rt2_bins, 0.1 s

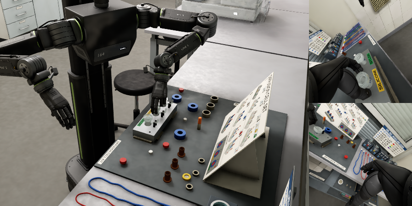R 362 -371 980, 0 0 -100, 97 26 0, 81, tips 13 -10 103, 18 89 104, 3 90 105, -11 90 102, -24 88 86. L 393 30 879, 0 0 -100, -64 76 0, 49, tips 13 -8 104, 20 -70 106, 5 -70 105, -8 -34 52, -18 -33 49. Base. Camera 1211 -694 1602, -63 55 -54, 65 76 3

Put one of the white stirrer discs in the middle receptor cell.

0 128 128 128 128 128 128 0 128 128 128 128 128 128 128 128 128 128 128 128 128 128 128 132 134 136 128 128 128 99 128 128 128 128 128 128 128 128 128 128 128 128 128 128 129 128 128 128
